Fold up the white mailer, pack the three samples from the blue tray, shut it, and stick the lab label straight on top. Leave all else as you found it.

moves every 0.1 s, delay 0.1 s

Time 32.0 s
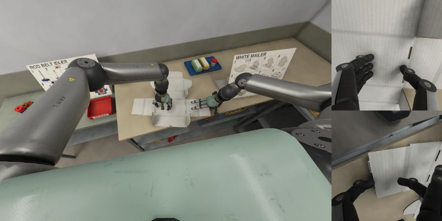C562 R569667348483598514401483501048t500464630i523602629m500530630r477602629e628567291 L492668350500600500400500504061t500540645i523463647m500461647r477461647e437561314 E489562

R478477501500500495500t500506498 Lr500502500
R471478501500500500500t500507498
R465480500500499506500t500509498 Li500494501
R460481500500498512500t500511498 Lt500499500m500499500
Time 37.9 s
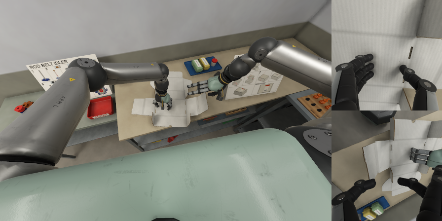C562 R555630348471595514404471498045t500468629i523602629m500530630r477602629e630558292 L492668350501600500400501504059t500539645i523461647m500463647r477462646e438561314 E489562

R499499499 Lt500495500
R499499499 Lm500501500
Rm500501501 Li500503501
Rt500491505m500509505
Rt500470509i500500499m500533511r500500499 Lt500496500
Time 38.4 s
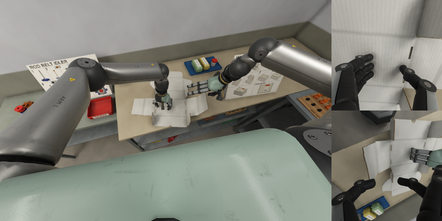C562 R555630348471595514404471499046t500467629i523602629m500531631r477602629e630558292 L492668350500600500400500504059t500539645i523461647m500463647r477462646e438561314 E489562

Rt500447504m500557504 Lm500500501
Rt500443493m500559493 Lm500500501
Rt500456487m500538489 Lm500499500
Rt500475487 Li500504500
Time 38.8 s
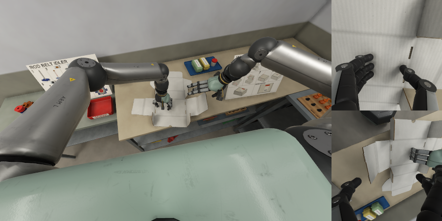C562 R555630348471595514404471498126t500423638i523602629m500584639r477602629e630559292 L492668350501600499400501504059t500539645i523461647m500463647r477462646e438561314 E489562

Rt500488492m500507495
hold
R495501500500500499500t500499500i500498501m500500499r500498501 L498504498
R476506500497501494500t500504504i500494504m500495503r500494504e479508532 L494490496
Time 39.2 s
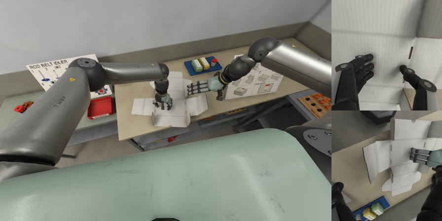C562 R555630348471595514404471498126t500399626i523602629m500601630r477602629e630558292 L492668350500600499400500504059t500539645i523461647m500463646r477462646e438561314 E489562

R456512501494501488500t500508507i500491505m500491505r500491505e457507560 L489474493
R445514501493500485500t500510510i500489507m500489507r500489507e440498571 L485462493t500501500i500500499
R446514500493500485500t500511509i500489508m500489508r500489508e433485565 L485461492500499498500t500503500i500498500
R455514499495501487500t500511508i500490507m500490507r500490507e436482551 L488464487500497494500
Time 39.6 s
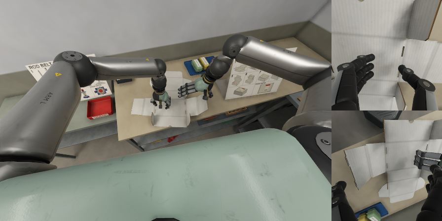C562 R536635348487599505401487501126t500405632i523591635m500592635r477591635e606558319 L487657347501600500400501504057t500537645i523464646m500462647r477462646e427552313 E489562

R465515498497501490500t500507504i500497502m500497501r500497502e446486535 L491471482499495489500
R475517497498500494500t500511506i500494502m500495502r500494502e462493521 L493480477498493482500i500499500
R483517499499500498500t500501501i500498501m500498501r500498501e475497512 L494487474497491477500
R487518499m500500501e482497508 L494491471496490474500
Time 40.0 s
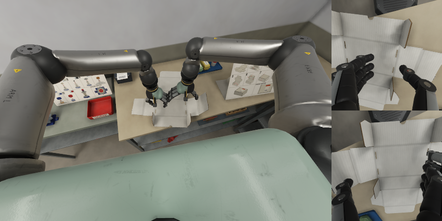C562 R523643349500600501400500502126t500416639i523583641m500584640r477583640e589553330 L485646339522598500403522494059t500539645i523462647m500463647r477462646e403553306 E489562

R489517499500500500500t500505502i500497502m500497502r500496502e483497507 L494493470495490472500
R490517499t500499500i500501500m500500501r500501500e484499506 L493494470494490471500
R490517499t500501501i500501500m500499501r500501500e485504505 L494494470493491470500
R490518499t500506503i500498501m500496502r500498501e486509504 L494494469492492470500
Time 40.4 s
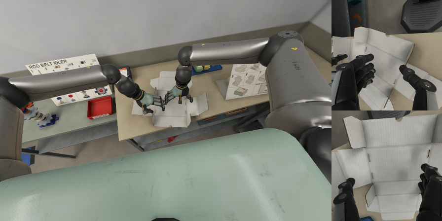C562 R518651349500600500400500503126t500416640i523583641m500583641r477583641e583553332 L483642327559580499422558477059t500539645i523462647m500462647r477462646e377566285 E489562

R490517498t500499500i500499500m500499500r500499500 L495495470491493472500
R492517499t500498499 L496499473492494475500
R493518500i500501500m500502499 L497504477495497479500
R496518499i500501500r500501500 L499511484499500487500
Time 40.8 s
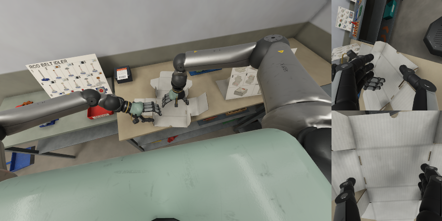C562 R515657349500600500400500502126t500417641i523582642m500582642r477582641e579556333 L482640316584554498449578464059t500539645i523462647m500462647r477462646e368573270 E489562

R498518499 L501518489502501494500
R499518499 L503523494505503500500
R500518500 L504527496508504504500
R501518499 L504528497509505506500
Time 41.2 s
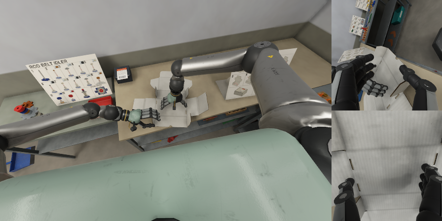C562 R513666349500600500400500502126t500416640i523583641m500583642r477583641e576561333 L482647311590544498458584466059t500539645i523462647m500462647r477462646e368579265 E489562

R501516499 L503525498508504506500e509504512
R500509498 L502515498504502504500
R501507498 L500505500502501502500
Rt500502501
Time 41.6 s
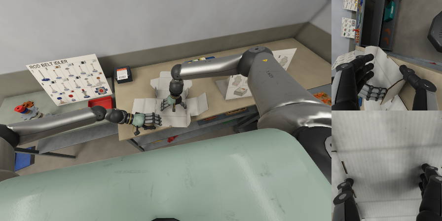C562 R513671350500600501400500502126t500414639i523583641m500583641r477583641e575565333 L483657311586551498450584478059t500539645i523462647m500462647r477462646e370581269 E489562

R501507499499500500500
hold
Rt500503502
Ri500499501m500499501r500499501
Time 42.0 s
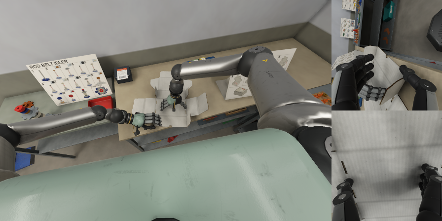C562 R513671350500600500400500502126t500414639i523583642m500583642r477583642e575565334 L483657311586551498450584479059t500539645i523462647m500462647r477462646e371581269 E489562

Rt500505503i500497501m500497501r500497501
L501500501
Ri500498501m500498501r500498501 L502500502
R502507498
Rt500507504i500497502m500498502r500498502
Rt500506503
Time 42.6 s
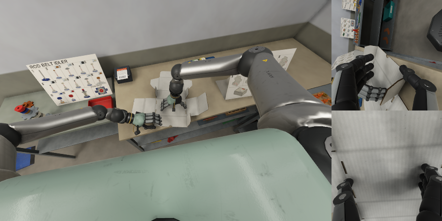C562 R513671350499600500400499502126t500414638i523582642m500582642r477582642e575565333 L483658311586551498450584479059t500539645i523462647m500462647r477462646e371582270 E489562

Ri500498501m500498501r500498501
Rt500504502m500499500r500499500 L501499501
Rt500503502i500499500 L501499505
Rt500504503i500499501 L501499508
Rt500507503i500497501m500497501r500497501 L501500509
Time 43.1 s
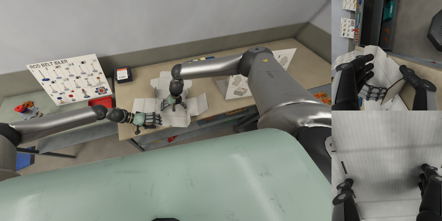C562 R513671350499600500400499502126t500414638i523582642m500582642r477582642e575565333 L483657312586551498450584479059t500539645i523462647m500462647r477462646e371582270 E489562

Rt500507504 L500498508499499499500
Rt500506503i500498501m500498501r500498501 L499494508496498498500
Rt500508505i500497502m500497502r500497502 L499490509494496496500
Rt500510505i500495502m500496502r500496502 L499489511493496495500
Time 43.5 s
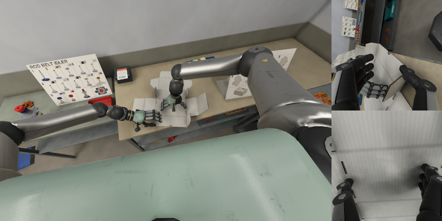C562 R513671350500600500400500503126t500414638i523582641m500582641r477582641e575565334 L483656316587550498451584475060t500539645i523462647m500462647r477462646e372582272 E489562

Ri500495502 L498488513491495494500
Rt500508504i500497502r500497502 L499487515490495493500
Rm500497502 L498487517490495492500
L498487519489495491500
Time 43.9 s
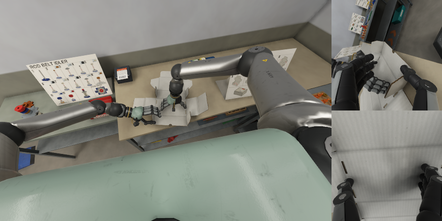C562 R513671350500600501400500503126t500414639i523582641m500582642r477582642e575565334 L482651320591542498461583461062t500541645i523462647m500462647r477462646e372583271 E489562

Rt500507504 L498488522488495490500
Rt500506503i500497501m500497501r500497501 L498490524487496489500t500497500
Rt500505503i500498501m500498501r500498501 L497492525487496489500t500496500
Rt500504502 L498495525487496490500
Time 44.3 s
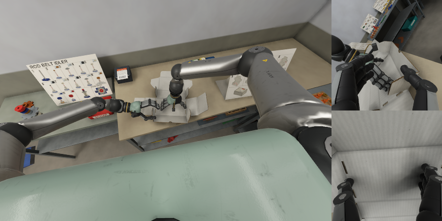C562 R513671351500600501400500503126t500415639i523582642m500582642r477582642e575565334 L481646329596528498476578443062t500542645i523462647m500462647r477462646e375586272 E489562

L499498524488497490500
Rr500498501 L499501524488498491500t500497499
L499503525487498492500
Rt500506503i500497501 L500506525488498495500
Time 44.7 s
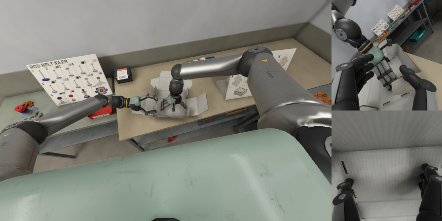C562 R513671350500600501400499503126t500414638i523583641m500583642r477583642e575565334 L480644340599511498491566425058t500538645i523462647m500462647r477462646e384593278 E489562

Rm500497501r500497501 L501508523489499498500
Rt500507504i500497502 L502510522489499500500t500501500
Rt500508505i500496502m500496502r500496502 L502509519492499501500t500502501
Rt500510506i500495503m500495503r500495503 L501506510496499501500t500503501
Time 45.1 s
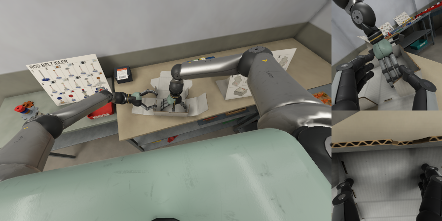C562 R513671350500600501400500503126t500414638i523583641m500582641r477582641e575565333 L481647349600508498494553416057t500537644i523462647m500462647r477462646e391594283 E489562

Rt500510505r500495502
Rt500507504i500496502m500497502r500497502 Lt500504501
Rt500506503i500497501m500498501r500498501
Rt500504503i500498501r500499501 Lt500504500
R502499498500501500500t500504502m500499500 Lt500505500
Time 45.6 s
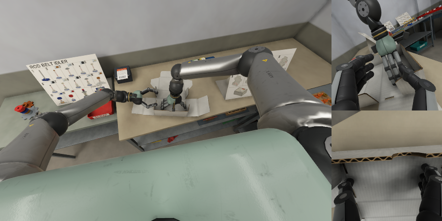C562 R513671350500600501400500503126t500415639i523582642m500582642r477582642e575565334 L481647351600508498495550413058t500537645i523462647m500462647r477462646e393594285 E489562

R501480500500506500500t500502501i500500499m500500499r500500499e502488502
R499461501499512500500t500498498i500503498m500503498r500503498e503480503 L500503499t500505500
R497454499500520500500t500495497i500505497m500505497r500504497e503474503 Lt500505500
R497460495500526500500r500504498e500474503 Lt500505500
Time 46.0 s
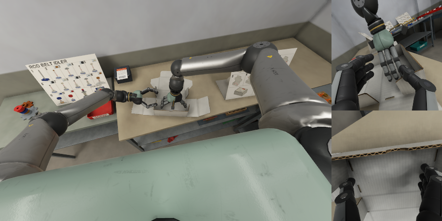C562 R512660350500600500401500517126t500416640i523583641m500583641r477583641e577557334 L481647351600508498495550413059t500539645i523462647m500462647r477462646e393593284 E489562

R497470492499530500500m500502499e497473503 Lt500505500
R497480489498533499500t500499499e493476503 Lt500505500
R497490487497534499500e491484503 Le503500502
R496496487497534498500e493495502 Lt500505500e501501502
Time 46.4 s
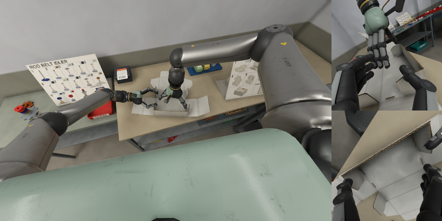C562 R511649347500600500416500554126t500413638i523586639m500586639r477586639e576549335 L481647351600508498495550413059t500539645i523462647m500462647r477462646e393594285 E489562

R496498486497534498500e494508502
R496501487497532498500e496515501
R497509490498527498500
R497521492499519498500
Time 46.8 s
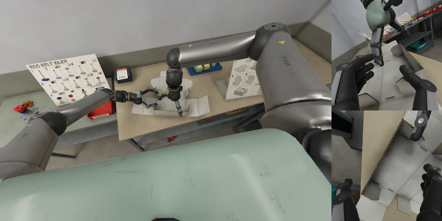C562 R509648341502600495457506590126t500412637i523586639m500586639r477586639e573551335 L481646351600508498495550413059t500539645i523462647m500462647r477462646e392593285 E489562

R497534496500510499500 Lt500506500
R498540498500503500500
R499538499
R499531500e493516498
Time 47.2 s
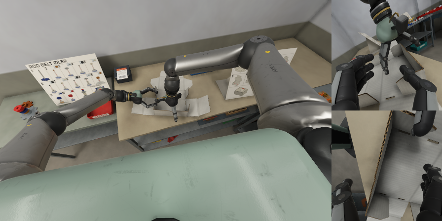C562 R508661340503600493470507595126t500412637i523586639m500586639r477586639e571559335 L481646351600508498495550413060t500539645i523462647m500462647r477462646e392593285 E489562

R499527500e493513498
R499521499e495512498
R501516499e495510499
Ri500498501m500498501r500497501e493507500
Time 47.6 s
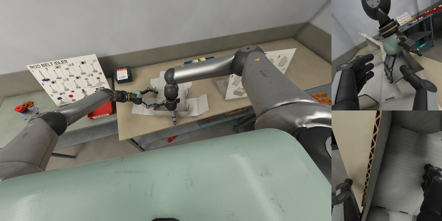C562 R507671341501600497470503595126t500412637i523587638m500588638r477588638e569565335 L480647352600508499495550414060t500540645i523462647m500462647r477462646e392593286 E489562

Ri500497502r500496502
Ri500499501m500498501 Lt500505501
Rt500503502i500499501m500498502
Rt500505503i500498501m500497502r500496502
